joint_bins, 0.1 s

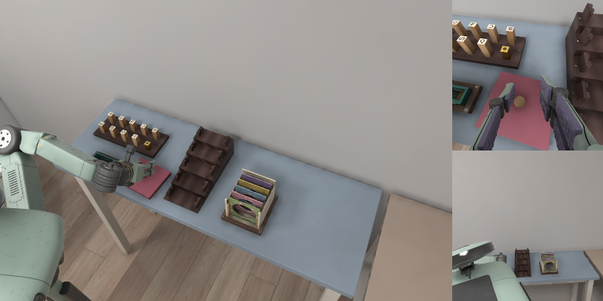R joints -29 110 65 141 103 99 -101, 568 -241 976, 69 -16 -70, -22 -97 0, 40. Torso joints 582. Base. Camera -169 -607 1996, 62 7 -78, 6 -100 -4

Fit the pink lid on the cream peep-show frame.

125 126 130 132 130 127 127 68 128 128 128 128
